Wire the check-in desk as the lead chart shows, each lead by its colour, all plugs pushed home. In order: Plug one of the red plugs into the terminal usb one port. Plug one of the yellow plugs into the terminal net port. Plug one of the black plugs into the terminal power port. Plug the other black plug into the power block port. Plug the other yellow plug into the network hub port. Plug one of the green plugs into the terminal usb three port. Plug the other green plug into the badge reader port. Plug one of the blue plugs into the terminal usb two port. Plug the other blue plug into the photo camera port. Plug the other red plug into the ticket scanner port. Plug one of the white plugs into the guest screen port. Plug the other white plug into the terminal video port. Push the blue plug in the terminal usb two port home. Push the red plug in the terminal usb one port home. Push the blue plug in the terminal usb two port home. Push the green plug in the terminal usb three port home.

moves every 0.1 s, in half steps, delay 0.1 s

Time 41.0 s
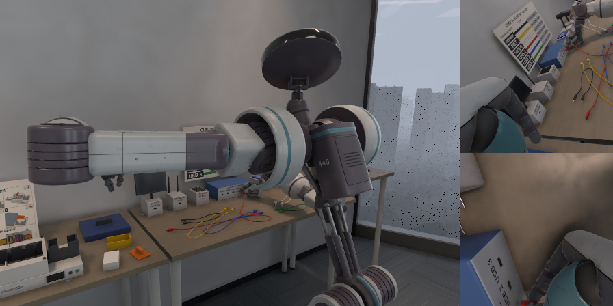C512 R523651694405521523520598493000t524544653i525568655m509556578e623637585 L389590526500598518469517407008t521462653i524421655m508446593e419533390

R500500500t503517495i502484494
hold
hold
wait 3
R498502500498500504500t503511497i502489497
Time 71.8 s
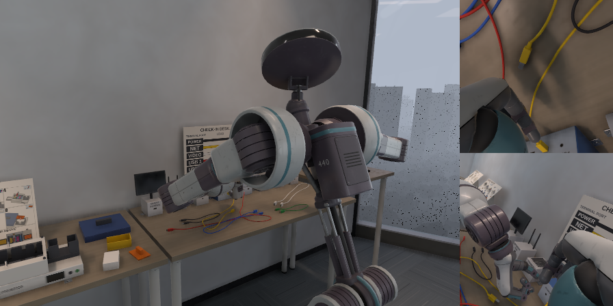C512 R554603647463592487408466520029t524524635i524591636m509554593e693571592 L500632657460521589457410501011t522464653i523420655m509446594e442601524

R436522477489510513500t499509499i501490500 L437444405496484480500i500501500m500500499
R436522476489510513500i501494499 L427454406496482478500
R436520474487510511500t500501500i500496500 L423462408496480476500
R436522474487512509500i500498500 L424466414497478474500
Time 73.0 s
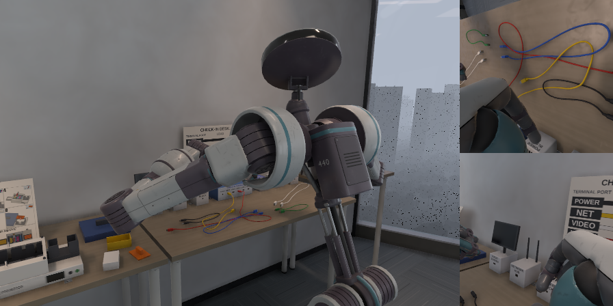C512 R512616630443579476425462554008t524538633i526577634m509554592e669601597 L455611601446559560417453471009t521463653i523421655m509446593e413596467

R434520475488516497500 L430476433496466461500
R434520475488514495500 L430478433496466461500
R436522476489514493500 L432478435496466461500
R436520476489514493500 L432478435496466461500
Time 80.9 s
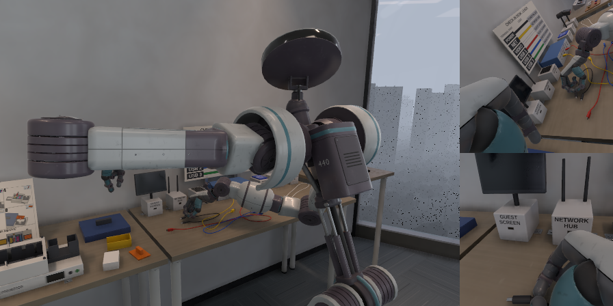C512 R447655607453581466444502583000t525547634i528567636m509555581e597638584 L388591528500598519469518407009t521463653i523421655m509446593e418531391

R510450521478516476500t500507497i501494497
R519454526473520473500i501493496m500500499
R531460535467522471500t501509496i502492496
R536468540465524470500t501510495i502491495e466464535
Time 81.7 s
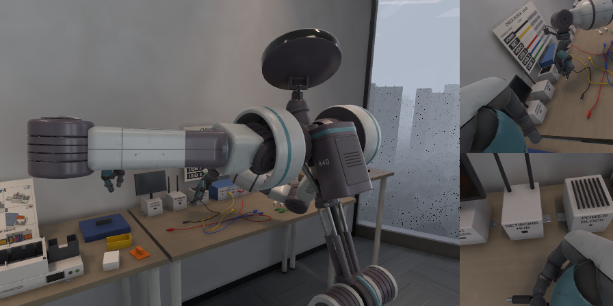C512 R458641620465575443479552582000t524548634i528567636m509556579e586628593 L388591528500598519469518407009t521463653i523421655m509446593e418531391

R554498546464536494500
R556500546468538499500i502490494
R556502544472540503500t501510495i502491495
R556504542477544506500t501507496i502493496m500500499
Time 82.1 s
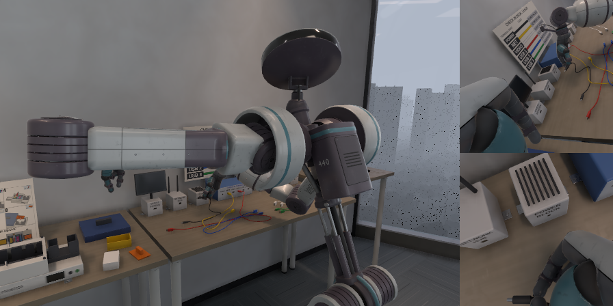C512 R470639630448557436503575566000t524548634i527567636m509556579e591631591 L388591528500598519469518407009t521463653i523421655m509446593e418531391

R555504538485546509500t500506497i501494497
R553504535493548509500t501507496i501493496
R551506535499550508500t501509495i501492495e552534461
R549508535503552506500i502491495
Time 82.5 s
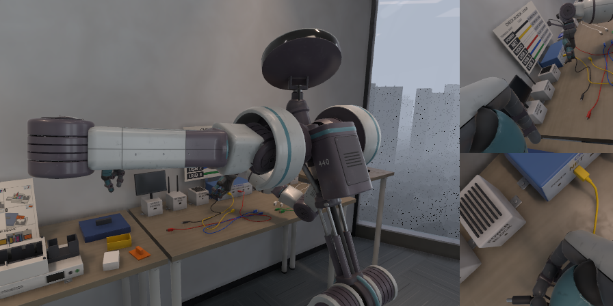C512 R480639638428548450517582555000t524547634i527567636m509556578e598637585 L388591528500598519469518407009t521463653i523421655m509446593e418531391

R545508533508552503500t501511494i502490494m500500501
R541510530510552499500t501512494i502489494
R537510532513552495500
R535514534515550493500
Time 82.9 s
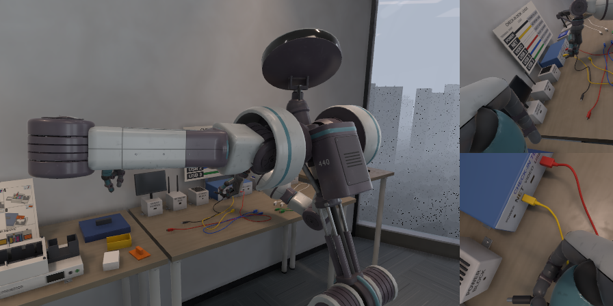C512 R489641648413547484535580548000t524548634i527567636m509556579e607643577 L388591528500598519469518407009t521463653i523421655m509446593e418531391

R531518535517550490500
R529522535517548488500
R523524534516542485500e485506490
R517532536511534487500e484502498
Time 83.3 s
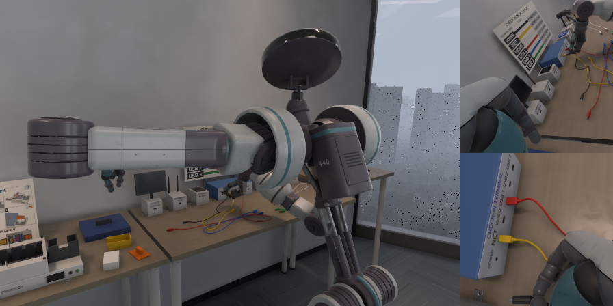C512 R497644657417552521556572540000t524548634i527567636m509556579e607647570 L388591528500598519469518407009t521463653i523421655m509446593e418531391

R510536537507522491500e486500501
R507538533505510494500e494498501
R504526524
R503516514
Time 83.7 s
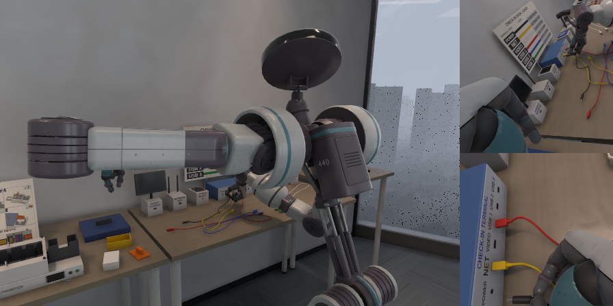C512 R500651665426555538567566534000t524548634i527567636m509556579e605647570 L388591528500598519469518407009t521463653i523421655m509446593e418531391

Rt501511494
Rt501508496i502492496m500500499
Rt501506497i501494497
hold
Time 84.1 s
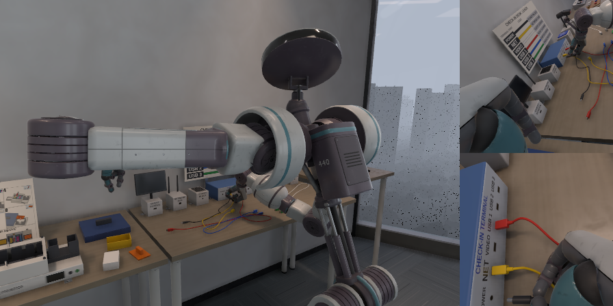C512 R501653667426555538567566534000t524548634i528567636m509556578e605647570 L388591528500598519469518407009t521463653i523421655m509446593e418531391

R500500502498502500500
R498498504498502498500
R495494508498502496500
R493492513496502496500
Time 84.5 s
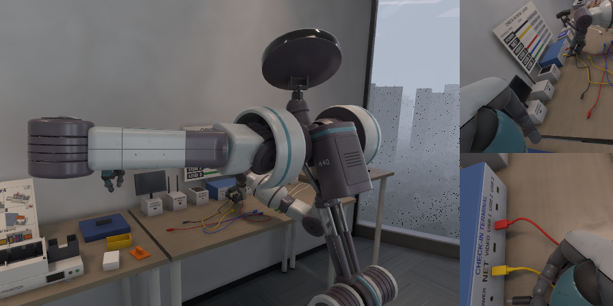C512 R500653668427556538568566533000t524548634i527567636m509556578e604647571 L388591528500598519469518407009t521463653i523421655m509446593e418531391

R492492515496502496500
R495496514
R497498508
hold
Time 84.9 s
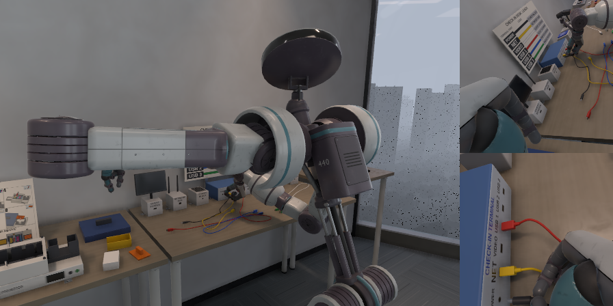C512 R499652671429559538570565531000t524548634i527567636m509556578e600645574 L388591528500598519469518407009t521463653i523421655m509446593e418531391

hold
R500500500
R498500504
R497500508
R497498508
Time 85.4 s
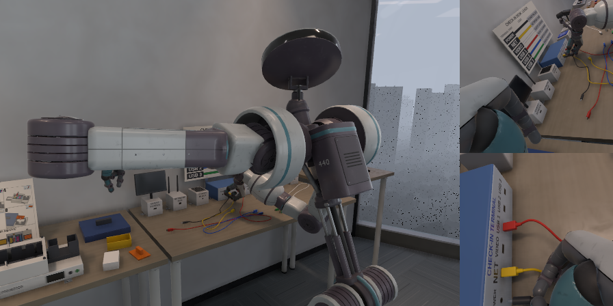C512 R499652671429559538570565531000t524548634i527567636m509556578e599644574 L388591528500598519469518407009t521463653i523421655m509446593e418531391

R497498508
R497498508
R497500508
R497500506
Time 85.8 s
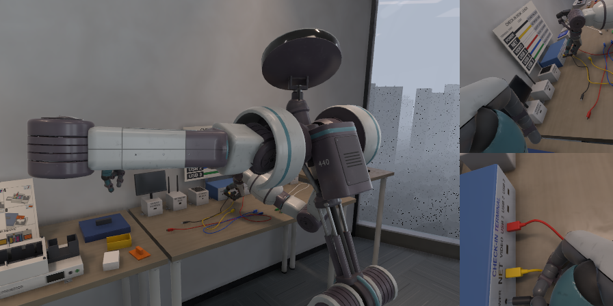C512 R498652673429559538570565531000t524548634i527567636m509556578e598644575 L388591528500598519469518407009t521463653i523421655m509446593e418531391

R498502504
R498502502
R498504502
R498504502
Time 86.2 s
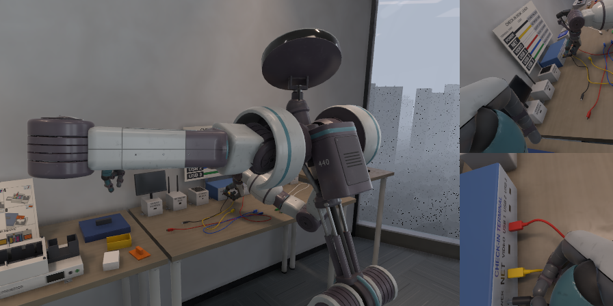C512 R498652674429559538570565531000t524548634i527567636m509556578e598644575 L388591528500598519469518407009t521463653i523421655m509446593e418531391

R498504502
R498504502
hold
R500500500t501507496i501493496m500500501
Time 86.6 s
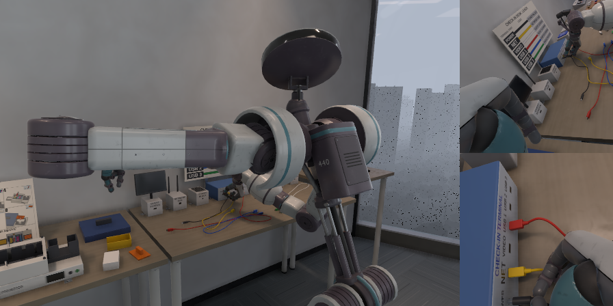C512 R497653674429559538570565531000t524548634i527567636m509556578e598644575 L388591528500598519469518407009t521463653i523421655m509446593e418531391

hold
hold
hold
hold
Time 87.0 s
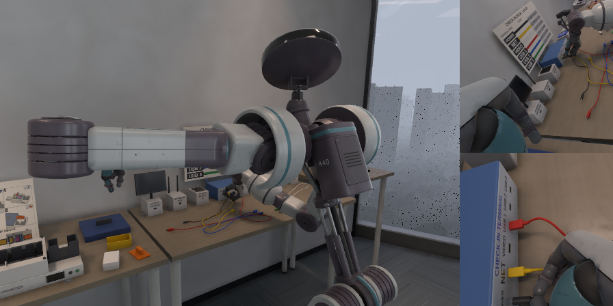C512 R497653674429559538570565531000t524548634i527567636m509556579e598644575 L388591528500598519469518407009t521463653i523421655m509446593e418531391

hold
Rt501506497i501494497
hold
R500500498
R500502500
R500504500
R498504502
R498504502
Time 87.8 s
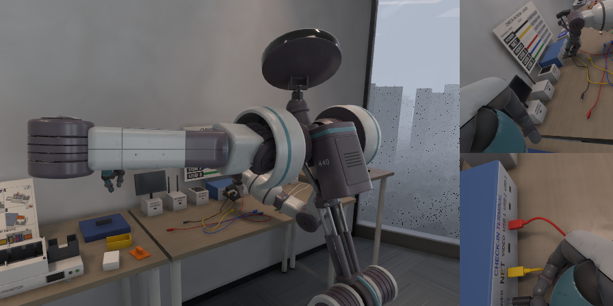C512 R497653674429559538570565531000t524547634i527567636m509556579e598644575 L388591528500598519469518407009t521463653i523421655m509446593e418531391

R498504502
R498506502
hold
R500498500t501507496i501493496
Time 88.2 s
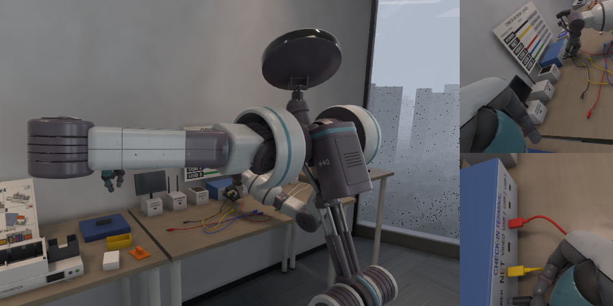C512 R497654674429559538570564531000t524547634i527567636m509556579e597644575 L388591528500598519469518407009t521463653i523421655m509446593e418531391

Rt501508496
hold
hold
hold
hold
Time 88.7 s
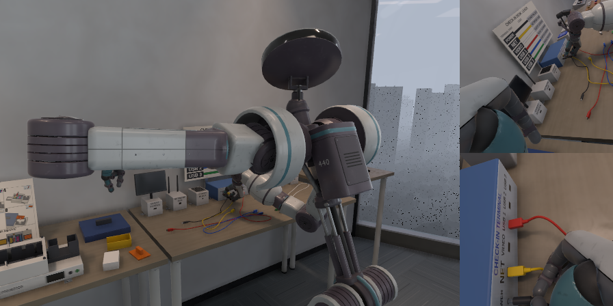C512 R497654674429559538570565531000t524548634i527567636m509556579e597644575 L388591528500598519469518407009t521463653i523421655m509446593e418531391

Rt501506497i501494497
R498502504506502505500
R496502504509504507500
R496502504511506507500t501507496i501493496
R496502504511504507500t501508496i501492496
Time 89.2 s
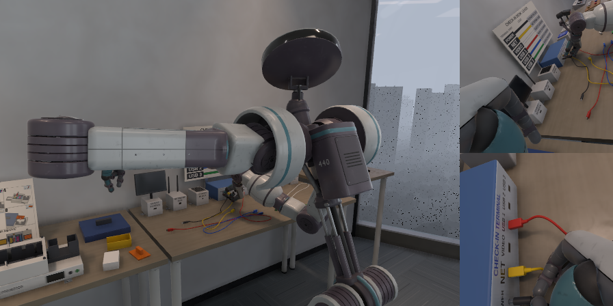C512 R497654675428555542568565532000t524548634i527567636m509556579e598645573 L388591528500598519469518407009t521463653i523421655m509446593e418531391

R496502504t501509495i502491495
R495500506t501510495i502490495
Rt502511494i502489494
R495500506t502512494i502488493
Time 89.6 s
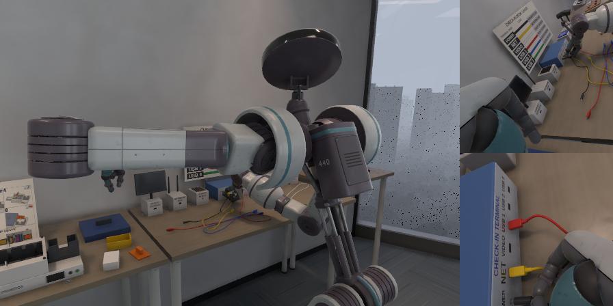C512 R496654675427551545567566534000t524548634i527567636m509556579e599646571 L388591528500598519469518407009t521463653i523421655m509446593e418531391

hold
hold
R495500506502500500500
R497502506508500505500
R497502506513500509500
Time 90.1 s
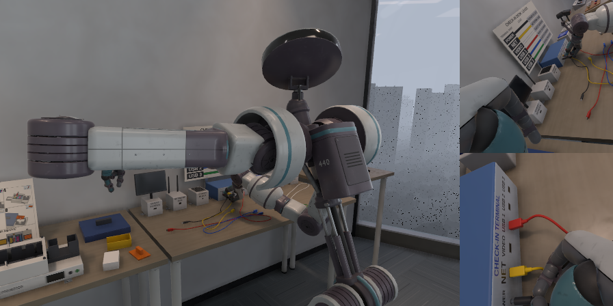C512 R496654675427551545567566534000t524548634i527567636m509556579e599646571 L388591528500598519469518407009t521463653i523421655m509446593e418531391

R497502506517500510500
R497500506517500510500
R495500506517500512500
R495500506515500510500
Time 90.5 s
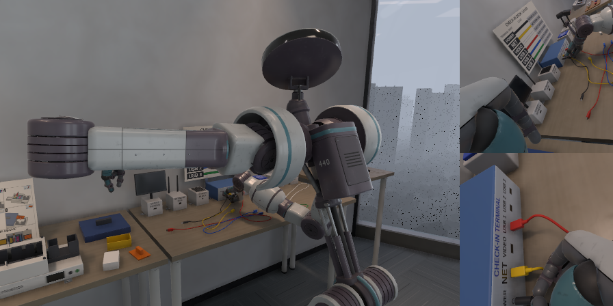C512 R496654675424541550563566541000t524548634i527567636m509556579e602649567 L388591528500598519469518407009t521463653i523421655m509446593e418531391

R495498506510500505500
hold
hold
R495498506
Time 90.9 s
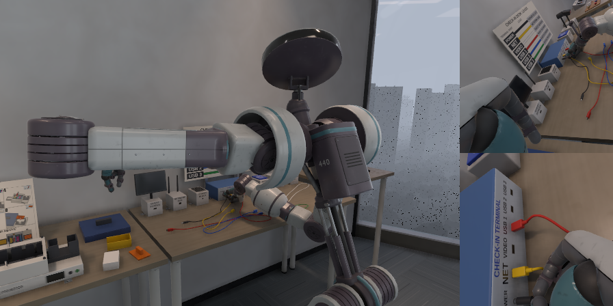C512 R496654675423535553560566545000t524548634i527567636m509556579e604650564 L388591528500598519469518407009t521463653i523421655m509446593e418531391

R493498507t503518490i504483489
R491496509t503521488i504480487
Rt504521488
R491494511
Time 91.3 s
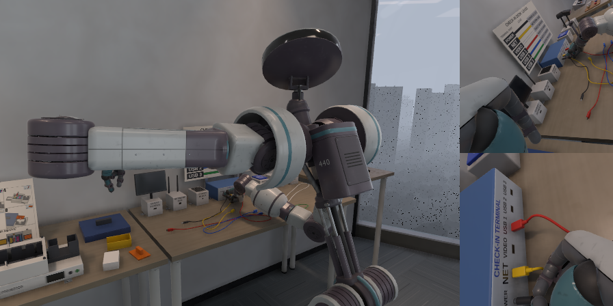C512 R496654675423535553560566545000t524548634i528568636m509556579e604650564 L388591527500598519469518407009t521463653i523421655m509446593e418531391

R489494511
hold
R489496511
hold
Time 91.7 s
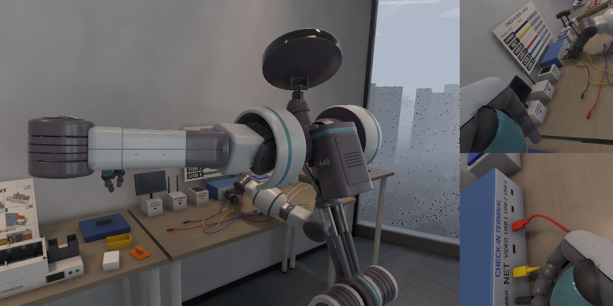C512 R496654676423535553560566545000t523548634i528568637m509556579e603650564 L388591528500598519469518407009t521463653i523421655m509446593e418531391

hold
R491498509
hold
hold
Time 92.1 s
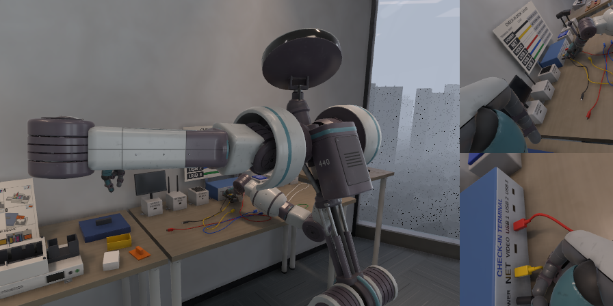C512 R495654676423535553560566545000t523548634i528568637m509556579e603650564 L388591527500598519469518407009t521463653i523421655m509446593e418531391

hold
R496500502t504519488i504481487
R496498504t502511493i502489492m500499504
R496498502t501497499i500503497m500500507
Rt501489501i499511499m500498510
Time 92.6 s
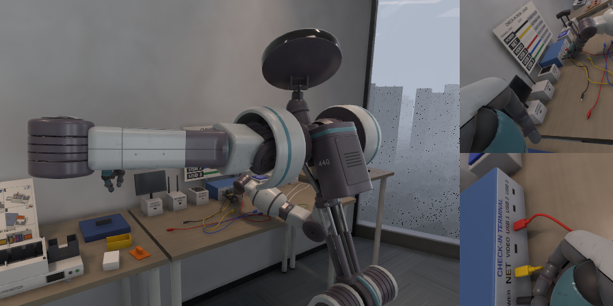C512 R495654676423535553560566545000t523548634i527568636m509555580e603650564 L388591528500598519469518407009t521463653i523421655m509446593e418531391

R498498500t501487502i499512500m500499510
R502498498t500489501i498512501m500500507
R511496493t500497499i499508500
R521490486i499505500m499501502
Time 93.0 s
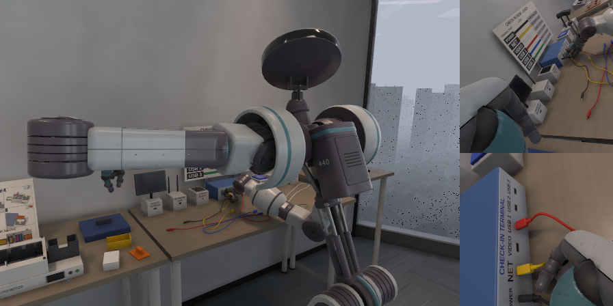C512 R495653676422534553560566545009t524537634i526579635m509554591e603650564 L388591528500598519469518407009t521463653i523421655m509446593e418531391

R531470473e531506489
R536448461i499500500e535504489
R533430455i500497500e527502493
R523420454i500496500e514502497
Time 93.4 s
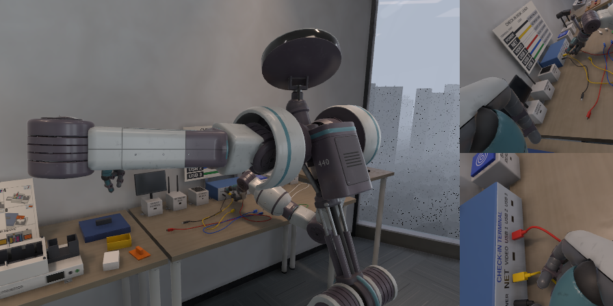C512 R502645669423534553560566545012t524537633i526583635m508554593e610651561 L388591528500598519469518407009t521463653i523421655m509446593e418531391

R514426461e504500502
R507442473i500498500e497498506
R504460482e497498506
R503476490
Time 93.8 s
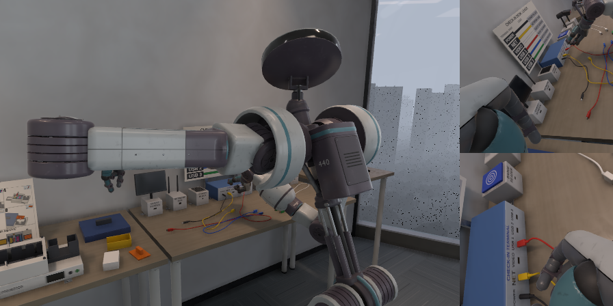C512 R505631662422534553560566545010t524537633i526580635m508554593e610651562 L388591528500598519469518407009t521463653i523421655m509446593e418531391

R500488496
hold
hold
hold
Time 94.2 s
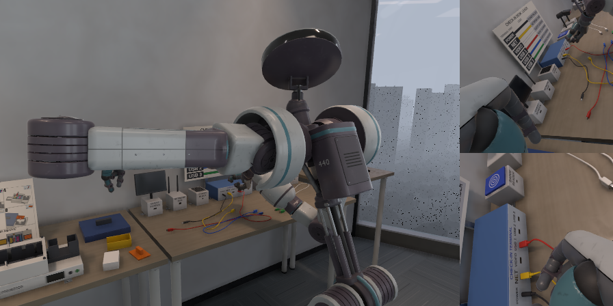C512 R505629661422534553560566545010t524537633i526579635m508554593e609651562 L388591528500598519469518407009t521463653i523421655m509446593e418531391

R491500487502500500500
R481500470504498496500
R469502449515492487500e505504490
R458502436526486477500e517502496
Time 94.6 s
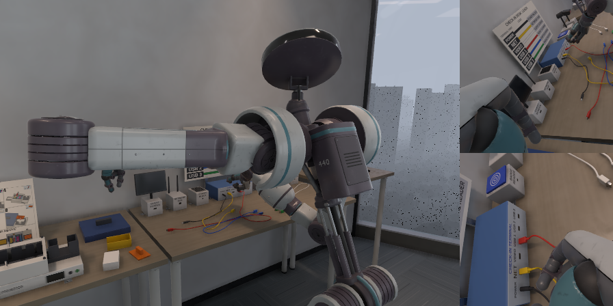C512 R502629655422535553561561550010t524537633i526579635m508554593e609652561 L388591528500598519469518407009t521463653i523421655m509446593e418531391

R453504429535480473500e526500499
R453504431539472474500e536496504
R456506433539466474500e547492511
R458504436537462476500e552486519
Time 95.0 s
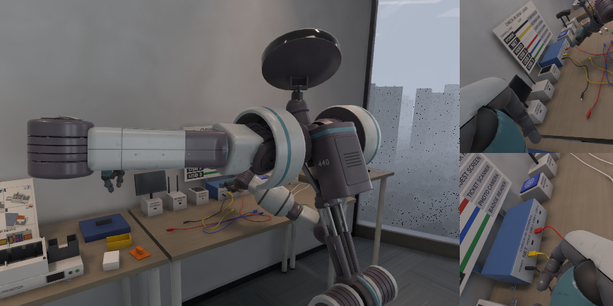C512 R493630641421537549561535572010t524537633i526579635m508554593e614652561 L388591528500598519469518407009t521463653i523421655m509446593e418531391

R458504437532456477500e557478530
R460504442528450479500e560470542
R461504446524446478500e559462556
R461504446519444476500e550452567
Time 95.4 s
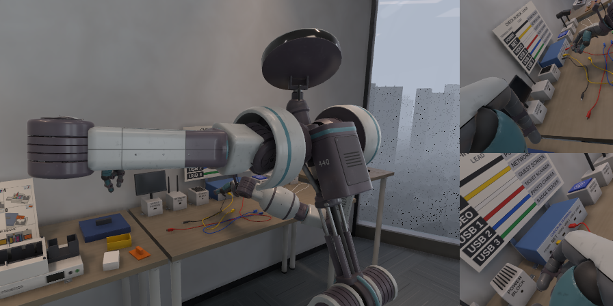C512 R483630627415542532537506593010t524537633i526579635m508554593e624647567 L388591528500598519469518407009t521463653i523421655m509446593e418531391

R459504448515444473500e536442578
R459506448509444473500e521434587
R457512447503446468500e503432591
R455514449501446466500e483430591
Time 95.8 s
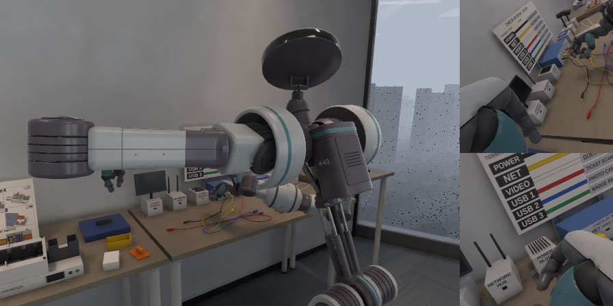C512 R473634612420560500493492599010t524537633i526579635m508554593e630633587 L388591528500598518469517407009t521463653i523421655m509446593e418531391

R453522451500450462500e463432585
R453532451498454462500e446442573
R460542462497466470500e449462547
R470550475498478480500e462482522
